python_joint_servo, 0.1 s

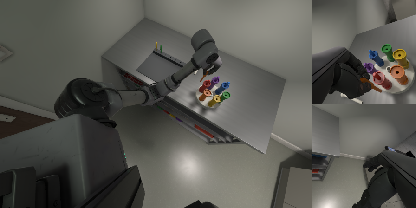R joints -9 120 130 72 -39 61, 486 -386 1225, 0 0 -100, 100 0 0, 96, tips 15 -12 123, 26 105 124, 5 106 125, -16 106 122, -40 102 103. L joints 36 12 103 20 -101 -7, 596 309 1106, 1 1 -100, -97 24 -1, 7, tips 15 -36 124, 21 -56 125, 5 -59 125, -12 -42 56, -28 -40 51. Torso joints 766. Base. Head 69 69. Camera 180 52 1613, 13 34 -93, 93 -36 0
right.servo_j([-0.160, 2.098, 2.261, 1.262, -0.681, 1.068])
right.gripper.move(0.096)
right.move_thumb(0.015, -0.012, 0.123)
right.move_index(0.026, 0.105, 0.124)
right.move_middle(0.005, 0.106, 0.125)
right.move_ring(-0.016, 0.106, 0.122)
right.move_little(-0.040, 0.102, 0.103)
left.servo_j([0.621, 0.208, 1.804, 0.356, -1.768, -0.127])
left.gripper.move(0.007)
left.move_thumb(0.015, -0.036, 0.124)
left.move_index(0.021, -0.056, 0.125)
left.move_middle(0.005, -0.059, 0.125)
left.move_ring(-0.012, -0.042, 0.056)
left.move_little(-0.028, -0.040, 0.051)
torso.move(0.766)
base.move(0.000, 0.000, 0.000)
head.move(1.199, 1.199)

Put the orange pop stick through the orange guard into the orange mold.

right.servo_j([-0.158, 2.094, 2.262, 1.262, -0.683, 1.066])
left.servo_j([0.660, 0.056, 1.781, 0.240, -1.800, -0.200])
left.gripper.move(0.000)
left.move_thumb(0.016, -0.051, 0.119)
left.move_index(0.020, -0.049, 0.122)
left.move_middle(0.005, -0.050, 0.121)
left.move_little(-0.027, -0.039, 0.052)
